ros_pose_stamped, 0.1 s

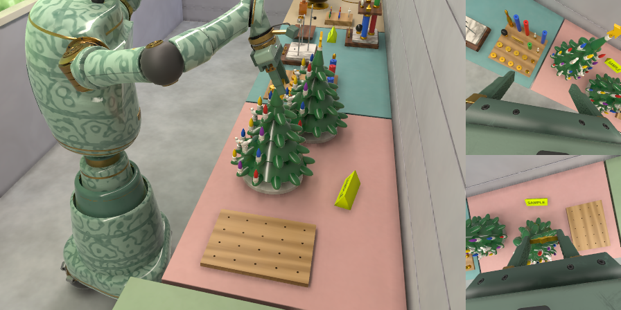R 596 -270 372, 41 -12 -90, -30 -96 0, 52. L 599 278 404, 50 -4 -87, -6 -100 1, 110. Base. Camera 399 -1304 901, 5 81 -59, 100 -6 -1
right_pose: {position: {x: 0.5957, y: -0.2697, z: 0.3720}, orientation: {x: 0.964, y: -0.146, z: 0.219, w: 0.031}}
right_gripper: {position: 0.0520}
left_pose: {position: {x: 0.5989, y: 0.2781, z: 0.4041}, orientation: {x: 0.966, y: -0.028, z: 0.258, w: 0.012}}
left_gripper: {position: 0.1100}
base: {forward: 0.0000, left: 0.0000, turn_left: 0.000}

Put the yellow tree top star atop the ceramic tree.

right_pose: {position: {x: 0.5951, y: -0.2273, z: 0.3909}, orientation: {x: 0.964, y: -0.149, z: 0.219, w: 0.032}}
right_gripper: {position: 0.0431}
left_pose: {position: {x: 0.5989, y: 0.2783, z: 0.4038}, orientation: {x: 0.966, y: -0.028, z: 0.258, w: 0.012}}
base: {forward: 0.0000, left: 0.0001, turn_left: 0.000}
